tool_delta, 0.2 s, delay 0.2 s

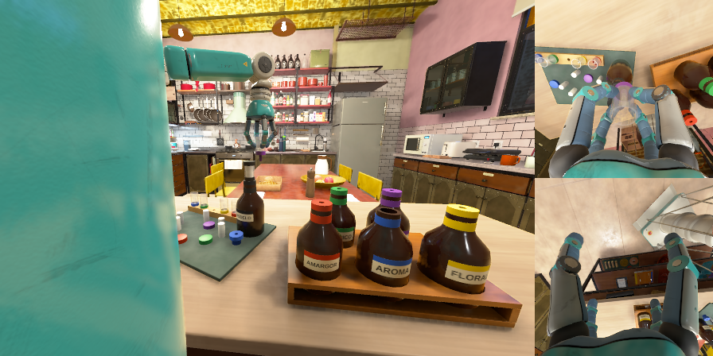R 350 -9 -229, 0 100 0, -51 0 86, 126, tips 0 -73 123, 72 0 123, 0 72 123, -72 0 123. L -21 9 566, 0 100 1, 94 0 33, 23, tips 0 18 121, 18 0 122, 0 -19 122, -19 0 122. Base. Head 59 12. Camera 295, 0 20 98, 100 0 0

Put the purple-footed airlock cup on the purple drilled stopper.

R500500500t500500500i500500500m500500500r500500500 L427569511500500500485t500471478i461500466m500541464r540500466 B500500500
